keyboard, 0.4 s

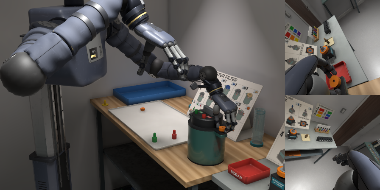R 48 217 865, 0 100 0, 95 0 -31, 96, tips 15 -12 123, 21 106 124, 4 106 125, -13 107 122, -28 104 102. L 316 543 1250, 0 100 0, -60 0 80, 32, tips 15 -24 124, 24 -71 126, 7 -71 125, -10 -40 66, -21 -39 60. Base. Camera 1578, 0 31 95, 100 1 0

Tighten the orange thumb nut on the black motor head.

L> q43
